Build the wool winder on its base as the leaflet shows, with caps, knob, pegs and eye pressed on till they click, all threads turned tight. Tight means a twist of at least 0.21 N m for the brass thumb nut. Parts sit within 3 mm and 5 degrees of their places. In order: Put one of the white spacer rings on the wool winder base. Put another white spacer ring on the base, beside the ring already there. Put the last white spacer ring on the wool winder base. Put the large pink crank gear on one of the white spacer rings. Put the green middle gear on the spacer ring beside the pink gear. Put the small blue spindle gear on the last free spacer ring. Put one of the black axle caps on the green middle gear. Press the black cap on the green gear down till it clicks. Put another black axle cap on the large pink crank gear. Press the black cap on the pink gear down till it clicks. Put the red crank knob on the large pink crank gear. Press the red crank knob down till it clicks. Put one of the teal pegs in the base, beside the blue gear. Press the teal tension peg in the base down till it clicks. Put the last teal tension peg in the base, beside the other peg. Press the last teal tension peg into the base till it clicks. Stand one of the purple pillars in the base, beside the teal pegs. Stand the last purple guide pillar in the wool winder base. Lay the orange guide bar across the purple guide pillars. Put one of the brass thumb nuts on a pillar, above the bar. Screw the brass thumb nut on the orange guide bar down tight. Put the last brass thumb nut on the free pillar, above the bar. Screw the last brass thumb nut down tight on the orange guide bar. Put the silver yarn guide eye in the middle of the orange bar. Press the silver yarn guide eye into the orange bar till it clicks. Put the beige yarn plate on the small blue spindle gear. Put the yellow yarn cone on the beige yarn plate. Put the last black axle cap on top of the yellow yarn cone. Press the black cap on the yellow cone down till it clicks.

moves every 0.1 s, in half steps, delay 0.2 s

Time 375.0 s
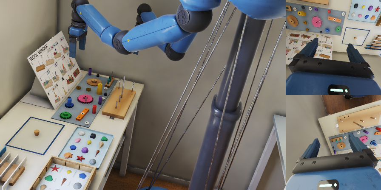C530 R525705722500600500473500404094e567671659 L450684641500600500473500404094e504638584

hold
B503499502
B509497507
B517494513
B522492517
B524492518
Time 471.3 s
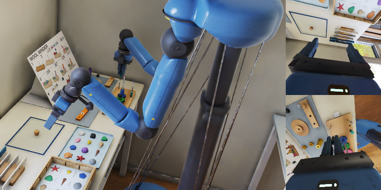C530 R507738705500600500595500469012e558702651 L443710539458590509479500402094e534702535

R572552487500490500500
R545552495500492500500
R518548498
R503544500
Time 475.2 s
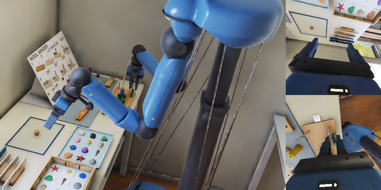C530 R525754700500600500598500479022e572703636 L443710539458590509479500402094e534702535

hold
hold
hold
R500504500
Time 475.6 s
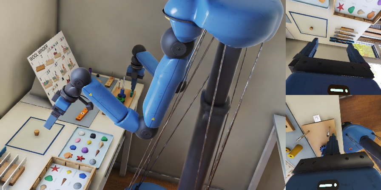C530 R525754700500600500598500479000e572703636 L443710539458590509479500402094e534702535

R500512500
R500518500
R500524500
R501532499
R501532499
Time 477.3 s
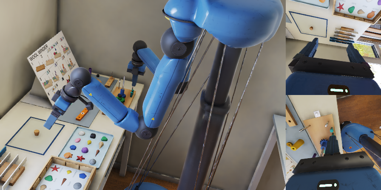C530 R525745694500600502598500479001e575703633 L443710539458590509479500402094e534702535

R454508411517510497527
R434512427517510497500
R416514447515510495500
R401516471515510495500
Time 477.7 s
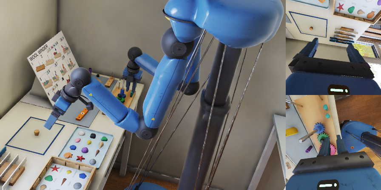C530 R519745674504599514596500473029e588701632 L443710539458590509479500402094e534702535

R394516494515508495500
R394516514514508494500
R403518525511506497500
R429524527507504498500
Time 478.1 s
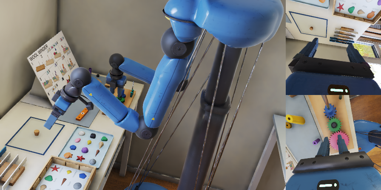C530 R499749667509596526594500466029e572703640 L443710539458590509479500402094e534702535

R457526520504502498500
R482518511
hold
R500500500
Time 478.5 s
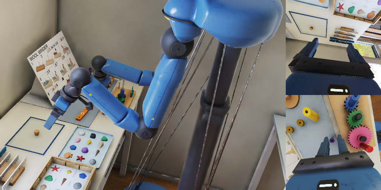C530 R482754672514594532593499463029e554702643 L443710539458591509479500402094e534702535

hold
R500502500
R500516500
R500528500
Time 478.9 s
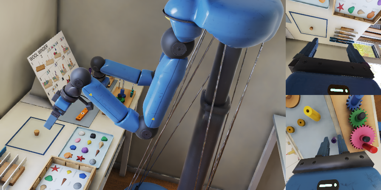C530 R482755672513594532593500463029e553702643 L443710539458590509479500402094e534702535

R501530499
R501526499
R500514500
hold
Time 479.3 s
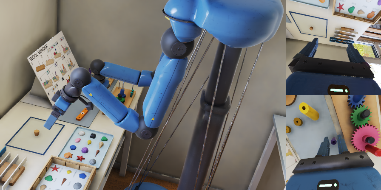C530 R482760672513594532593500463029e553702643 L443710539458590509479500402094e534702535

R500500500
R501500499500500500471
hold
hold
hold
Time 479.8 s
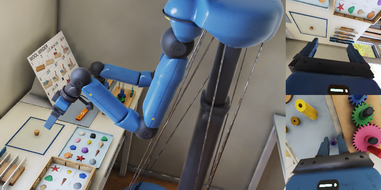C530 R482762672513594532593500463029e553702643 L443710539458590509479500402094e534702535

hold
hold
hold
hold
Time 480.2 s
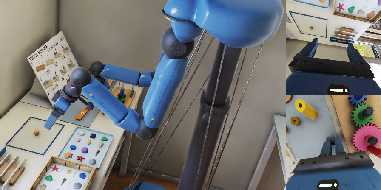C530 R482762672513594532593500463016e553702643 L443710539458590509479500402094e534702535

R503478514
R507456531
R519450553
R534454572
R545458580
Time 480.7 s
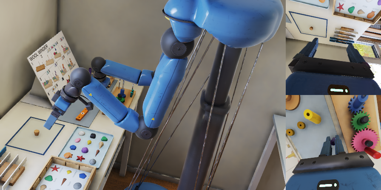C530 R483755676513594532593500463016e554702643 L443710539458590509479500402094e534702535

R553458579
R561460570
R569462564
R576462557
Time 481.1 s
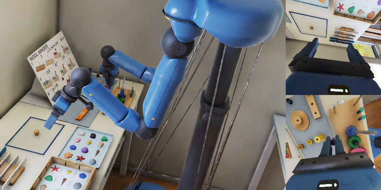C530 R493746693513594531593500463016e558703645 L443710539458590509479500402094e534702535

R581464548
R586470539
R589474531
R573490518
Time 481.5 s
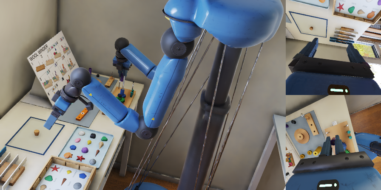C530 R510738705512594531593500463016e565703643 L443710539458590509479500402094e534702535

R553504508
R527508503
hold
hold
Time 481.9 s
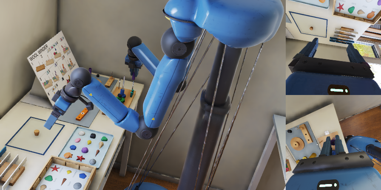C530 R525737709513594532593500463016e572703637 L443710539458590509479500402094e534702535

hold
R500506500
R501510499
R501512499
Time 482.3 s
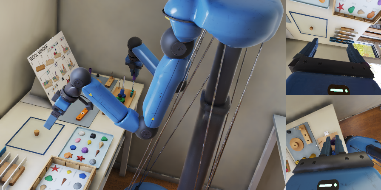C530 R525737709513594532593500463016e573703637 L443710539458590509479500402094e534702535

R500514500501500501500
R499522501
R500530500
R500542500
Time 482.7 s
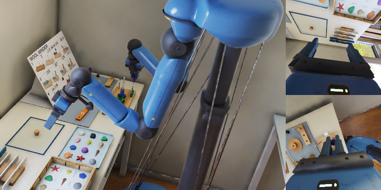C530 R525740709513594532593500463016e574703636 L443710539458590509479500402094e534702535

R500552500
R500554500
R500550500
R500538500
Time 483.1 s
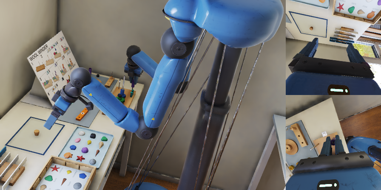C530 R525750709513594532593500463016e575703635 L443710539458590509479500402094e534702535

R501524499
R500510500
R500502500
hold
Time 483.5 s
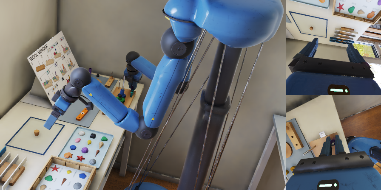C530 R525758709513594532593500463016e575703635 L443710539458590509479500402094e534702535

hold
R500500500500500500510
R500500500500500500509
hold
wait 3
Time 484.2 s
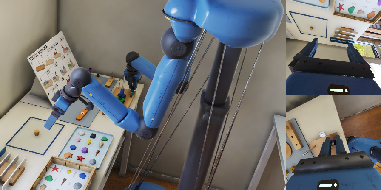C530 R525758709513594532593500463025e575703635 L443710539458590509479500402094e534702535

R500484500
R500456500
R500436500
R500428500
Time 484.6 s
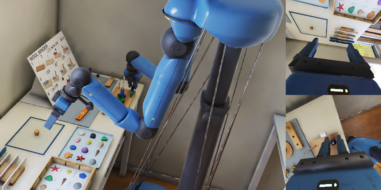C530 R525755709513594532593500463025e575703635 L443710539458590509479500402094e534702535

R493434505
R479446514500498500500
R456466530501494499500
R428490548504488498500
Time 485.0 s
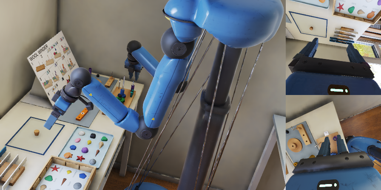C530 R524741709512594532593501463025e574703636 L443710539458590509479500402094e534702535

R412506557506482497503
R407512559508480497500
R409516560510478498504
R409516560510474498500
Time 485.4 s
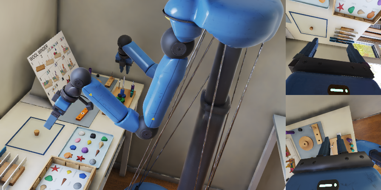C530 R508739720511592537596500473025e562703646 L443710539458590509479500402094e534702535

R407516559511474500500
R407518559510474501500
R409520557510474501500
R409522557510476501500
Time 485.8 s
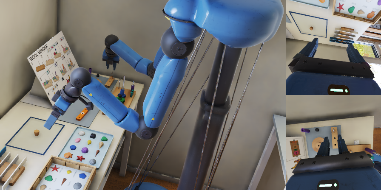C530 R487743733505589545600499491029e549700657 L443710539458590509479500402094e534702535

R407524559510478501500
R409526557509480503500
R424530547506484503500
R449534532
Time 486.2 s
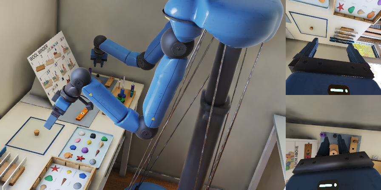C530 R465748748496586551600499510029e531690669 L443710539458590509479500402094e534702535

R474528517501496501500
R490514505
hold
hold
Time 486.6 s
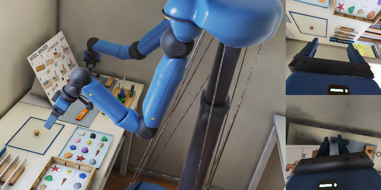C530 R457754752493585552599499514029e523684675 L443710539458591509479500402094e534702535

hold
hold
R501516501
R501530501
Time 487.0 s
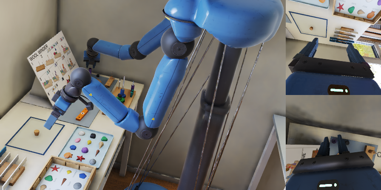C530 R457754752493585552599500514029e523683675 L443710539458590509479500402094e534702535

R500532500
R500524500
R501514499
hold
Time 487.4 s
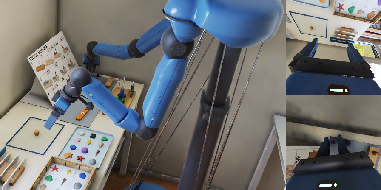C530 R457760752493585552599500514029e521682676 L443710539458590509479500402094e534702535

hold
R500498500501500501471
hold
R499500499500500500500
hold
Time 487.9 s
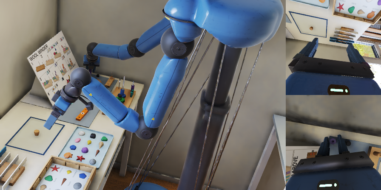C530 R458761752493585553599500514029e521681677 L443710539458590509479500402094e534702535

R500500500
hold
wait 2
R510478493500502500500
R522456482500506500500
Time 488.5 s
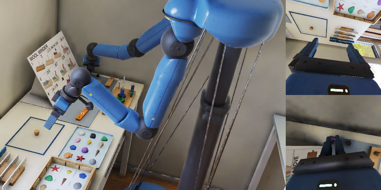C530 R457761752492585553599500514016e521681677 L443710539458590509479500402094e534702535

R545450463500516500500
R566452447500524500500
R576456439500530500500
R578460439499536499500
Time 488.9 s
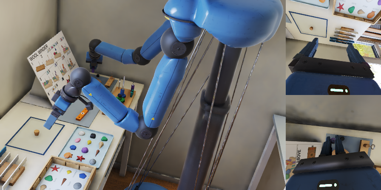C530 R464752747496585553600501506016e528688670 L443710539458591509479500402094e534702535

R578464439499540499500
R578464439500542497500
R578466436500540497500
R580466435500538500500
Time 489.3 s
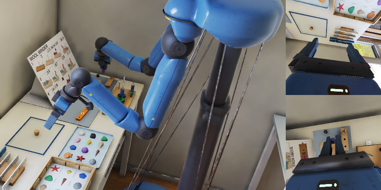C530 R481743733510585552598501479016e540697660 L443710539458590509479500402094e534702535

R581468433500536500500
R577474435500530497500
R560490450500520497500
R541504467499512499500
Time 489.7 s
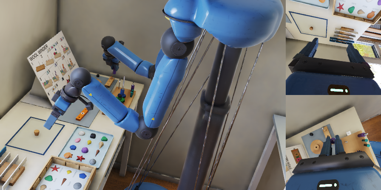C530 R498736719523585548589501454016e550701652 L443710539458590509479500402094e534702535

R522508482
hold
R500500500500502500500
hold
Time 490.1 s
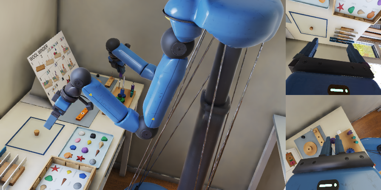C530 R506736712528585545585500448016e557702647 L443710539458590509479500402094e534702535

hold
R500506500
R500512500
R500514500
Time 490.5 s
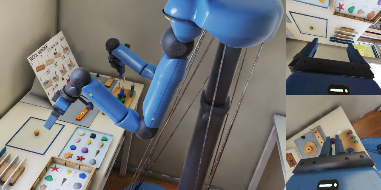C530 R505736713528585545585500447016e557702647 L443710539458590509479500402094e534702535

R500514500
R500520500
R500528500
R501542499
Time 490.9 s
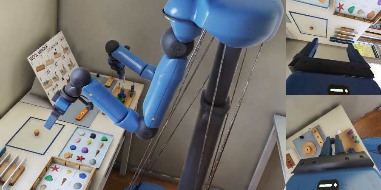C530 R505740713528585545585500447016e557702647 L443710539458590509479500402094e534702535

R501552499
R500554500
R500552500
R500538500
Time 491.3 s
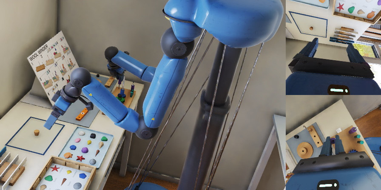C530 R505749713528585545585500447016e558702647 L443710539458590509479500402094e534702535

R500524500
R500512500
hold
hold
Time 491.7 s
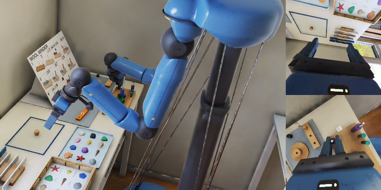C530 R505757713528585545585500447016e558702647 L443710539458590509479500402094e534702535

R500500500500500500510
R500500500500500500509
hold
hold
R500484500
